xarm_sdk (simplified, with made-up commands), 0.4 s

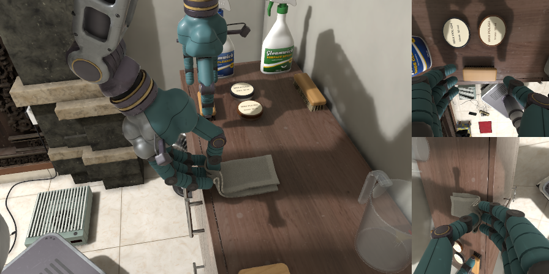R 508 -385 62, 34 -34 -88, -62 62 -48, 5, tips 0 -19 232, 37 7 235, 0 14 236, -37 8 235. L 739 -217 75, 0 1 -100, -74 -67 0, 131, tips 0 81 232, 37 -78 235, 0 -78 235, -37 -78 234. Camera 97 -714 631, 58 46 -67, 59 -81 -4
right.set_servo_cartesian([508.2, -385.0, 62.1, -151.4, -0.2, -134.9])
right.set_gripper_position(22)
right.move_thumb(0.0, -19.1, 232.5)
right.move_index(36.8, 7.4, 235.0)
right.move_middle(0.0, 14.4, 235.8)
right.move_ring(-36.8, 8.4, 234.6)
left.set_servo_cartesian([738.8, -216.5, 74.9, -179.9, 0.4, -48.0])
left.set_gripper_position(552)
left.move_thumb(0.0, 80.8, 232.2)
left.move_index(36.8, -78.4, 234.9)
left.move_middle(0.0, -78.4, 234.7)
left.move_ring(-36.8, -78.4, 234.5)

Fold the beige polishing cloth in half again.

right.set_servo_cartesian([538.4, -412.4, 81.6, -165.0, 0.3, -134.9])
right.set_gripper_position(0)
right.move_thumb(0.0, -8.9, 229.0)
right.move_index(36.9, 2.4, 232.9)
right.move_middle(0.0, 6.3, 232.8)
right.move_ring(-36.9, 7.0, 233.7)
left.set_servo_cartesian([739.0, -216.7, 74.8, -179.9, 0.3, -48.0])
left.set_gripper_position(555)
left.move_thumb(0.0, 81.3, 232.2)
left.move_index(36.9, -78.8, 234.9)
left.move_middle(0.0, -78.8, 234.7)
left.move_ring(-36.9, -78.8, 234.5)
